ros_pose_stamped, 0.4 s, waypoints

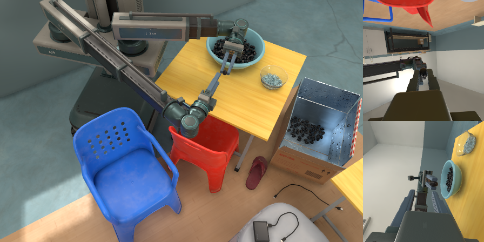R 255 598 808, -98 22 1, -1 0 -100, 38. L 170 622 777, 99 -9 -13, 8 100 -2, 17. Camera 1040 642 1693, -54 -12 -84, -25 97 2
right_pose: {position: {x: 0.2550, y: 0.5985, z: 0.8082}, orientation: {x: -0.550, y: -0.441, z: 0.442, w: 0.554}}
right_gripper: {position: 0.0379}
left_pose: {position: {x: 0.1699, y: 0.6216, z: 0.7768}, orientation: {x: 0.026, y: 0.750, z: -0.035, w: 0.660}}
left_gripper: {position: 0.0166}

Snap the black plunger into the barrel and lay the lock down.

right_pose: {position: {x: 0.3137, y: 0.5820, z: 0.8074}, orientation: {x: -0.561, y: -0.429, z: 0.430, w: 0.563}}
left_pose: {position: {x: 0.1731, y: 0.6211, z: 0.6792}, orientation: {x: 0.014, y: 0.876, z: -0.011, w: 0.481}}
left_gripper: {position: 0.0134}
